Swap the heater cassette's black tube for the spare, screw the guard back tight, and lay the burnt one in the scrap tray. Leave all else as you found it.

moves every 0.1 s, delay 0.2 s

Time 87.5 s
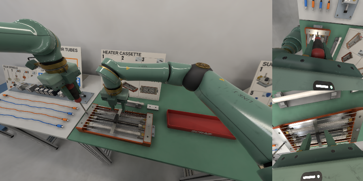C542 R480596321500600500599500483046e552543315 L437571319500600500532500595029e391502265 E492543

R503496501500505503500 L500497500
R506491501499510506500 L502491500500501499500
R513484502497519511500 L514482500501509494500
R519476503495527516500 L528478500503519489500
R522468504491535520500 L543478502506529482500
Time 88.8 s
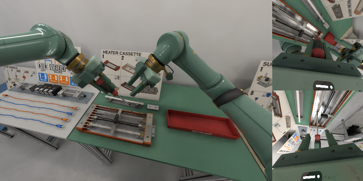C542 R497562325434575494516506401051e588564308 L480565322561579505577439516029e389526275 E492543

R491506498498501501500 L503501499
R486513498
R483517498
R482517498
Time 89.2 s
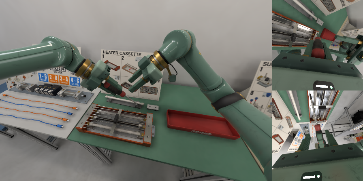C542 R494563324430571494509500400051e586567307 L484566322566575506575434507029e389529276 E492543

R483517498
R485514498
R489510498500500501460
R494505498500500501460
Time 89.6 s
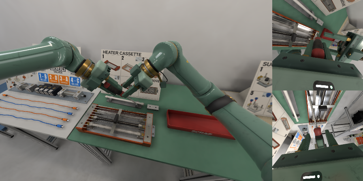C542 R487569324430571494509500400051e581571307 L484566322566575506575434507029e389529276 E492543

R499501499500500500460
L501499500500500499500
R500500500
hold
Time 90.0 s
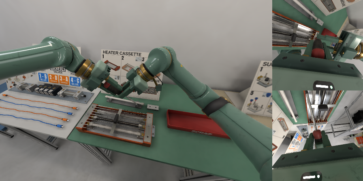C542 R485571324430571493509500400027e580572307 L484566322566575506574434507029e389529276 E492543

hold
L500499499500500500527
hold
hold
hold
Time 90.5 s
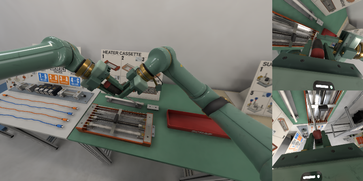C542 R485571324430571493509500400027e580572307 L484566322566575506575434507056e389529276 E492543

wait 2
L500499499
L496495499
L491489498
L482479498
L474470497
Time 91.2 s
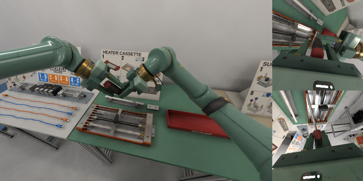C542 R485571323430571493509500400027e580572307 L483565322566575506574434507056e388528274 E492543

L471466497
R501499499 L472467497
R508500501500501498500 L479475498
R518500502500501496500 L486485498
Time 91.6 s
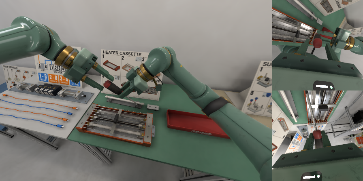C542 R485571323430571493509500400027e580572307 L470551321566575506574434507056e383524267 E492543

R533501504500501493500 L494493499
R547502506499502489500 L499498499
R558502507499503487500 L503505499500501502500
R563501508499503485500 L504513497501502506496
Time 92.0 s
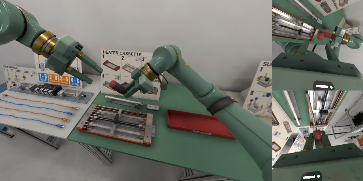C542 R495572325435576495507499400027e590568306 L466547320566575506575434507056e382523265 E492543

R563501509498503485500 L507526495502504512500
R564502508498503485500 L510538493502506518495e514492515
R565502508499504485500 L512547491502507523500e522490521
R565501509500504485500 L512552490503508525496e528490525
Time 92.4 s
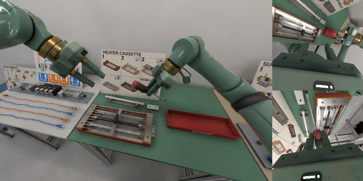C542 R522573329452588496502496400027e607557300 L469556319556583505583444502047e385521270 E492543

R565500509500504484500 L512554490502509526500
R564501509500504484500 L512552490501510525497
R563503513500503486500 L511548491500509522500
R561506517500503488500 L509541493500506518500
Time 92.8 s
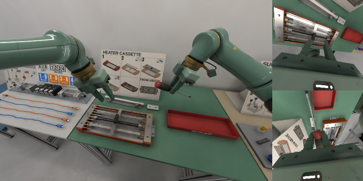C542 R553574334475597498494497400027e619547292 L475582315518598501598483487040e400519282 E492543

R557510524500503489500 L505530496500503511500
R551514531501502491500 L502518498500501504500
R546518536501502493500 L499508499
R544520540501501495500
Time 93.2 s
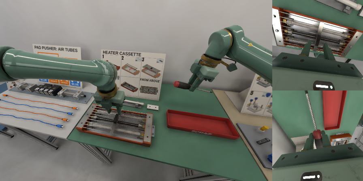C542 R575577342488599498490497400027e623543288 L477595313500600500598500481040e411521289 E492543

R542521540501501496500
R541522540501501495500
R540525540501501495500
R537528537502501496500
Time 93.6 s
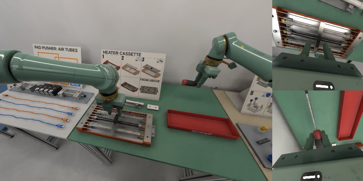C542 R594586359494600499488498401027e618543293 L477596313500600500598500481040e411521289 E492543

R527536527502501496500
R517543516
R508540507
R502533502
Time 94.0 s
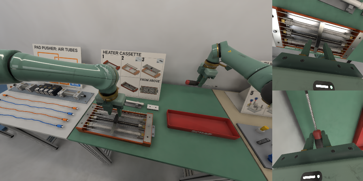C542 R608600373499600499487499401027e608548301 L477596313500600500598500481040e411521289 E492543

R500524500
R499516499
R499510499
R500508500500500500516
